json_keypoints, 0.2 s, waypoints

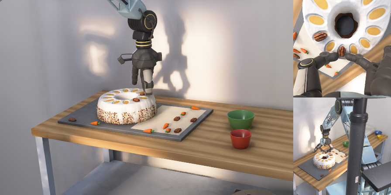R 822 -47 94, 0 0 -100, 51 86 0, 20, tips 0 -22 158, 30 122 159, 0 20 160, -30 122 159. Base. Camera -303 -1434 669, 60 74 -32, 76 -64 -6
{"arm": {"points": [822.2, -47.6, 214.1, 811.7, -64.5, 94.1, 832.1, -30.5, 94.1], "thumb": [0.0, -22.5, 158.0], "index": [30.3, 122.0, 159.2], "middle": [0.0, 20.4, 160.5], "ring": [-30.3, 121.5, 159.2]}, "base": [0.0, 0.0, 0.000]}

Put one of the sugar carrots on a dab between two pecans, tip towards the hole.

{"arm": {"points": [812.0, -45.6, 224.4, 799.9, -66.4, 104.3, 824.0, -22.6, 104.6], "thumb": [0.0, -29.0, 157.9], "index": [30.3, 123.5, 158.1], "middle": [0.0, 27.0, 160.5], "ring": [-30.3, 123.6, 157.7]}}
